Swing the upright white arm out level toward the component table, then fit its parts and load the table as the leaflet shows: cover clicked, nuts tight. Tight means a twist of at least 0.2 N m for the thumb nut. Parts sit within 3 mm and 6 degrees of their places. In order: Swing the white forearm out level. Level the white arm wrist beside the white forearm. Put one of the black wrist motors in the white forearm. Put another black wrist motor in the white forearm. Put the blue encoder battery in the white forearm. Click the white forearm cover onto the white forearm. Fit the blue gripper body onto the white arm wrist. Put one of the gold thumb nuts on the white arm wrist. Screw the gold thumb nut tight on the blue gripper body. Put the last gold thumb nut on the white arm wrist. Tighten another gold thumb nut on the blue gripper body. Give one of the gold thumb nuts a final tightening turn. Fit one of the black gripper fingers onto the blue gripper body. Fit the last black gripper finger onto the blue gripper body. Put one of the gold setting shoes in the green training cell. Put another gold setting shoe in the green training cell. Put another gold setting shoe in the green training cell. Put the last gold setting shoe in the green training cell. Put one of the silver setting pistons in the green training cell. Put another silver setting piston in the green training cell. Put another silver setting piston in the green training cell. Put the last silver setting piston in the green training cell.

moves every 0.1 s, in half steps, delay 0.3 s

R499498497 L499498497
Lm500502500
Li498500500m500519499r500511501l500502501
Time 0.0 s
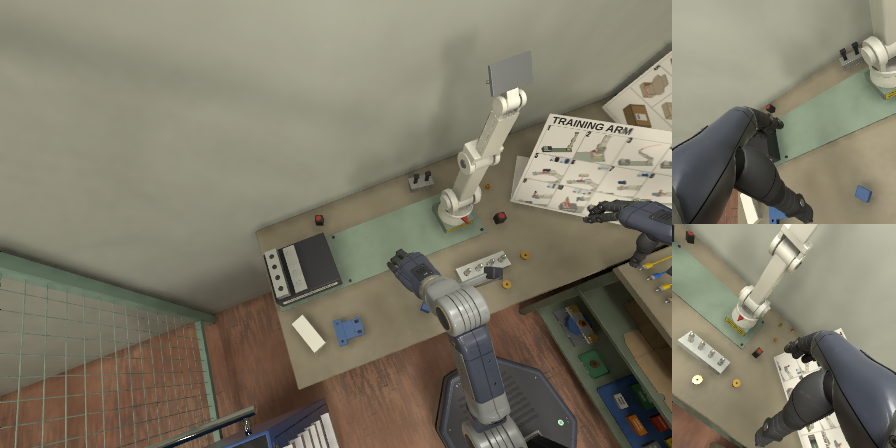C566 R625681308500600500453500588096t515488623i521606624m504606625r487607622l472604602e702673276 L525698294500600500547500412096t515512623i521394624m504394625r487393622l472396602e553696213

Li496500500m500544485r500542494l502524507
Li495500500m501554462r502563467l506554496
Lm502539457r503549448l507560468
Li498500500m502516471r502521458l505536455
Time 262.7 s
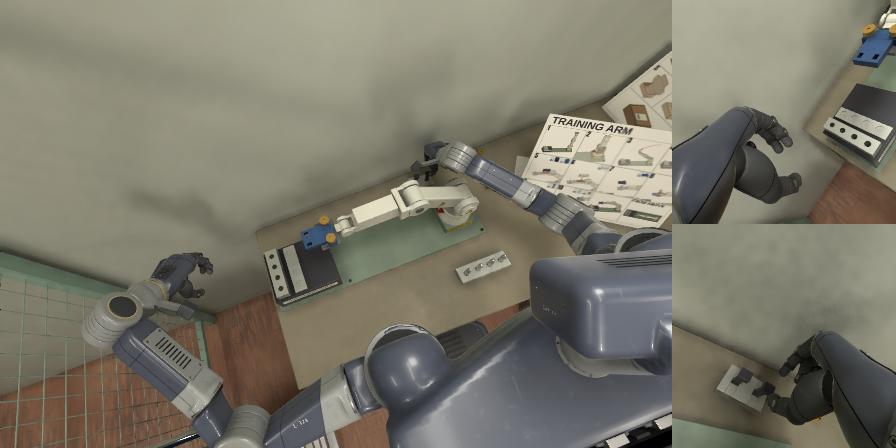C566 R549742397500600500482500598014t515527625i515567626m506543574r490540566l478539560e621707333 L401678291500600500491500400034t515478624i524429625m506429625r490460566l479461560e443661215

R502524496e502502496
R502526496
R503522499
R503516499
hold
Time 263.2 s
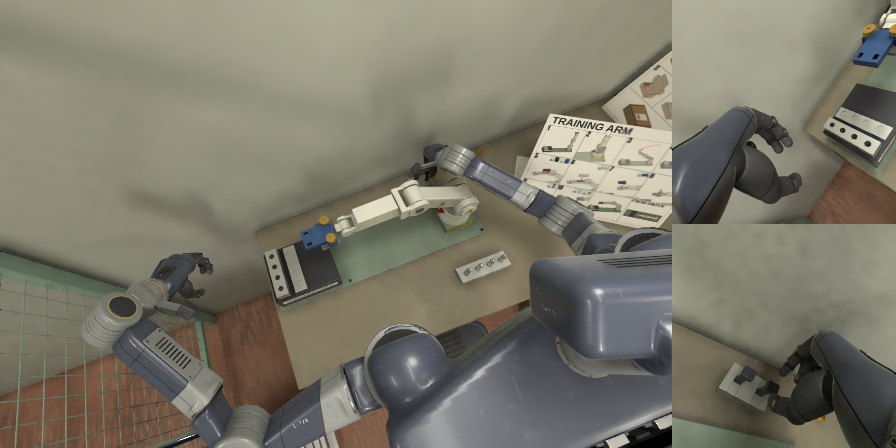C566 R548746397500600500482500598014t515527625i515567626m506543574r490540566l478539560e622708332 L401678291500600500491500400034t515478624i524429625m506429625r490460566l479461560e443661215

R503502499
hold
Rt499506500i500495500
hold
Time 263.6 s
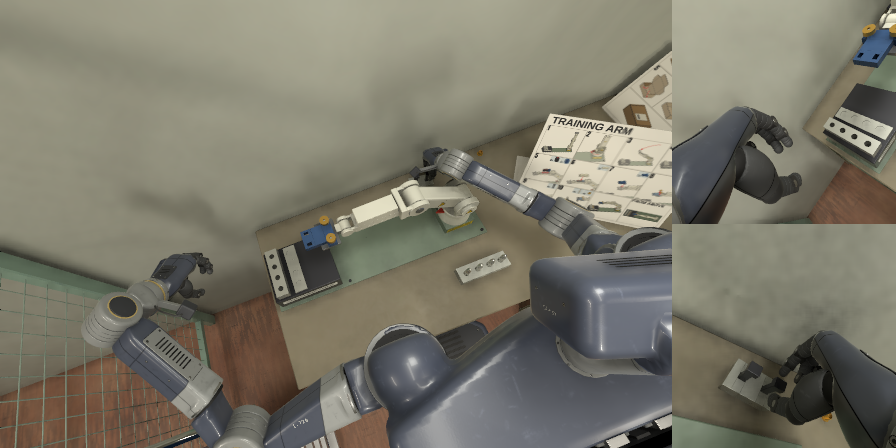C566 R548748397500600500482500598014t515527625i515567626m506543574r490540566l478539560e621708331 L401678291500600500491500400034t515478624i524429625m506429625r490460566l479461560e443661215

Rt500506500i500494500
Rt500505500i500494500
Rt500505500i501494500
Rt500501500i500497500
Rt501506498i501494498m500500499r500500499
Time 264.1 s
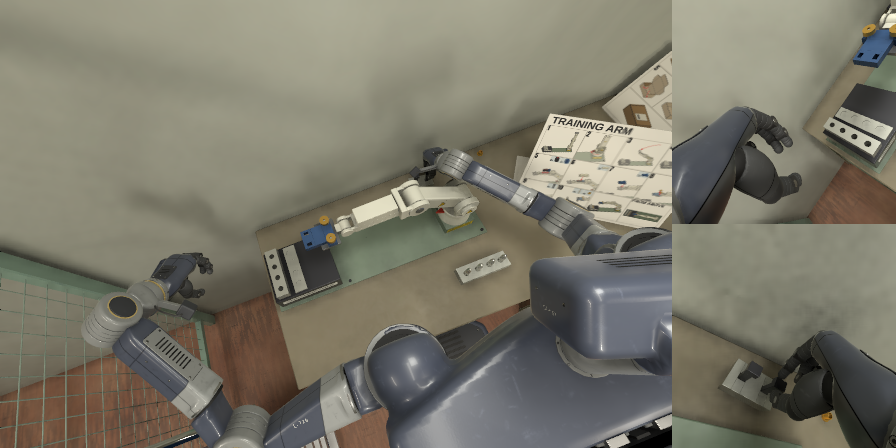C566 R548749397500600500482500598005t515533625i515561626m506543574r490540566l478539560e621708331 L401678291500600500491500400034t515478624i524429625m506429625r490460566l479461560e443661215

Rt501511496i502489496m500500497r500500497l501500497
Rt502515494i503486494
Rm500500497r500500497
Rt501515495i502485495m500500497r500500497l501501497
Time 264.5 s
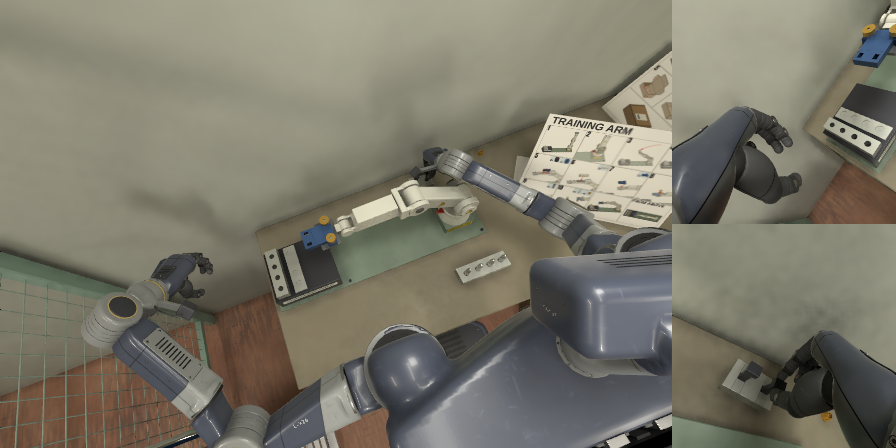C566 R548748397500600500482500598003t515534625i516559626m506543574r490540566l478539560e621708331 L401678291500600500491500400034t515478624i524429625m506429625r490460566l479461560e443661215

Rm500500497r500500497
Rm500500497r500500497l500500498
Rm500500497r500500497l500500498
hold
